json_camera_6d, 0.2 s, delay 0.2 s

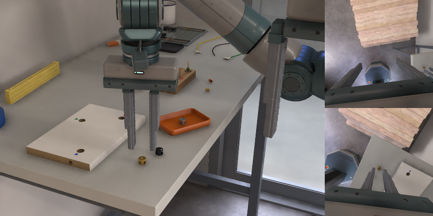R -38 65 890, 0 90 43, -99 -5 11, 30. L 196 34 544, -1 91 42, -91 -19 38, 128. Camera 484, 1 -91 -42
{"right": {"position": [-0.038, 0.065, 0.890], "rotation": [-0.118, 0.429, -0.895, -0.993, -0.054, 0.106], "gripper": 0.030}, "left": {"position": [0.196, 0.034, 0.544], "rotation": [-0.425, 0.382, -0.821, -0.905, -0.187, 0.381], "gripper": 0.128}}

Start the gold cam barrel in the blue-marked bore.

{"right": {"position": [-0.039, 0.074, 0.892], "rotation": [-0.115, 0.422, -0.899, -0.993, -0.058, 0.100], "gripper": 0.030}, "left": {"position": [0.196, 0.033, 0.544], "rotation": [-0.425, 0.381, -0.821, -0.905, -0.188, 0.381], "gripper": 0.128}}
